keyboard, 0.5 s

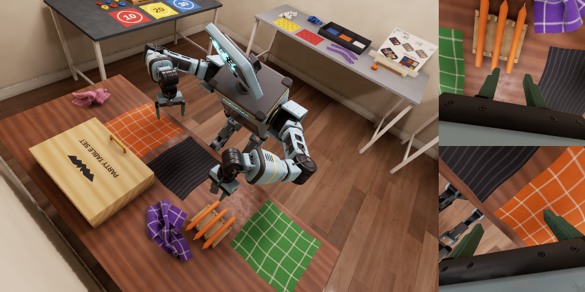R -86 851 864, 8 99 -8, -94 5 -34, 110. L 151 843 447, -7 100 -7, -72 0 69, 43. Base. Camera 1005, 15 76 63, 98 -19 0

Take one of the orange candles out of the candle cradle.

R> d13 f39 s13 k8 q8 l7 L> a24 f68 s24 i3 l2 x3
